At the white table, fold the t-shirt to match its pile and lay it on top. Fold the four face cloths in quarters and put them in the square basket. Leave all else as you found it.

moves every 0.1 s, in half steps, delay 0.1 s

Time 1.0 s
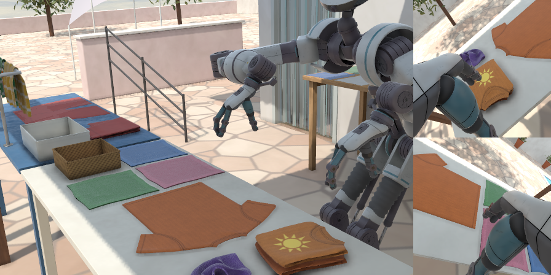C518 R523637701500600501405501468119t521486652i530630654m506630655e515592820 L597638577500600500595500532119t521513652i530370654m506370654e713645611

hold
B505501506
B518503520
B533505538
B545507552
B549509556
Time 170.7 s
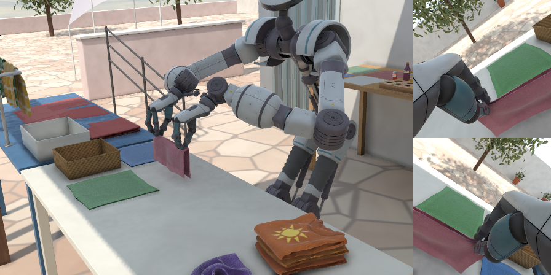C518 R441648741477596487417474450000t522542653i530562655m507561653e458620874 L469647694478597486582526550000t521457654i531438655m505437654e605630664

R522536484489500520500 L523536482489500520500
R530550494488498522500e521542509 L534548492487500521500
R534554503489498520500e522540517 L536554504487502521500e568524508
R533552512489500515500e524538520 L535554511490502517500
R534552518492500512500 L536550518492500512500
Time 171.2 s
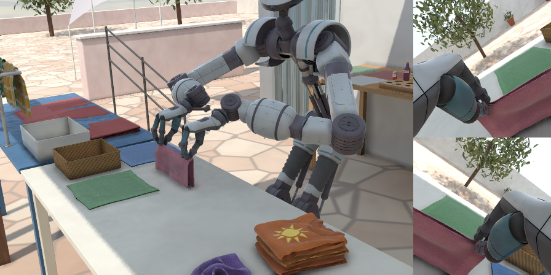C518 R447658738462589477424455453000t522542653i530562655m507561654e463630877 L475657691461589477576545546000t520456654i531438655m505437654e622636665

R533552523494500511500 L536550520493500509500
R535546522496500510500m500489494 L537546521495500509500
R538542523497500508500e522526521 L538542523495500509500
R538538523496500506500e517520521 L538538523m502512494
R536536524 L537534521
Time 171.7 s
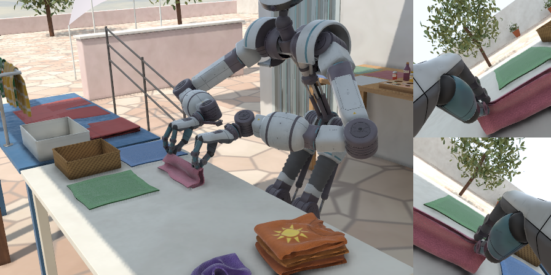C518 R457670743454584472428446456000t522542653i530562655m504560653e469638882 L485669696454584472572554544000t520456654i531438655m505436654e633642670

R533532523m503490495 L534530520498500501500m501512494
R533526521 L534526520e526502506
R533524521 L534524520500500500500
R530520520 L531520517
R527516517e508508508 L528516516
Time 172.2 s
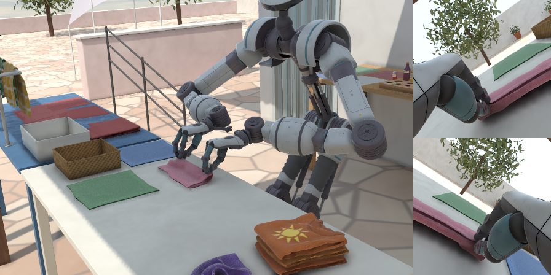C518 R466677749453584472429445456000t522542653i530562655m506560654e473643886 L494675702453583471571555543000t521456654i531438655m506436654e641643672

R523514514e505504507 L522512512
R512508508 L514508507
L505504502
hold
hold
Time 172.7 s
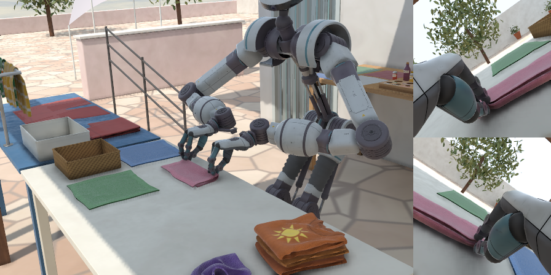C518 R470679751453584472429445456000t522542653i530562655m506560654e474643887 L498677704453583471571555544000t521456654i531438655m506436654e643644673

hold
Rt504537485
Rt503527490i498486494m500497497 Lt504472489i498515493m500505496
Rt501508497i499506500m500511500 Lt502493497i499494500m499492499
Rt500494500i500515500m500518501 Lt501508500i499485500m500486500
Rt500490500i501518500m500517500 Lt501511500i499482500m500485500
Rt499489501i501514499m500512500 Lt500513501i500485499m500489501
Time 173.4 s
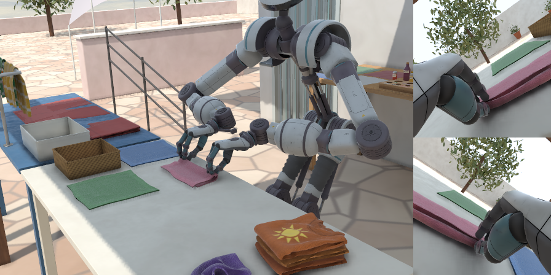C518 R470679751453584472429445456022t521537653i530579655m506579654e474643887 L498677704453584471571555544022t522463653i530421655m506420654e643644673

Rt500495500i500506499m500505500 Lt500505500i500494499m500496500
Rt500499501i500500499m500501501 Li500500499
Ri500499500 Lt500499500i500502500
Rm500499500
Rt500501500
hold
R503498501 L501498502
R509486505501500497500 L509486505501500497500
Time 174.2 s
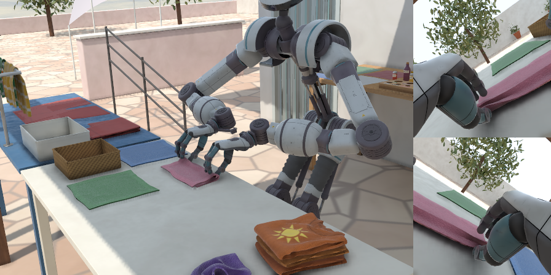C518 R470679751453584472429445456027t521534654i530582654m506581654e474643887 L498677704453584471571555544026t522465653i530419654m506418654e643644673

R514474507502500495500 L516474506502500495500
R510464504504496494500 L513464499504502494500
R502462499507490491500 L505460491506506493500e499460472
R494460492508482488500 L503458481505510491500
R491464489510476487500e468440516 L505456476506512489500
